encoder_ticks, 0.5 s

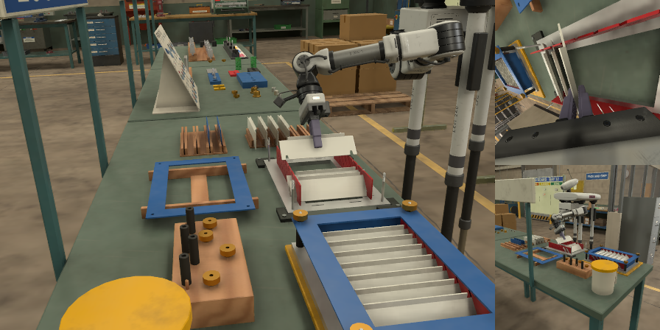R joints -84 109 97 106 106 92 -22, 653 381 100, -1 58 -82, 0 -82 -58, 6. Torso joints 687. Base. Camera 960 1506 488, -10 -93 -36, -99 12 -3
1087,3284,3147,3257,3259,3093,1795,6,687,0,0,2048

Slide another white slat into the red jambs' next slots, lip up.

1086,3275,3158,3249,3271,3082,1800,0,687,0,0,2048
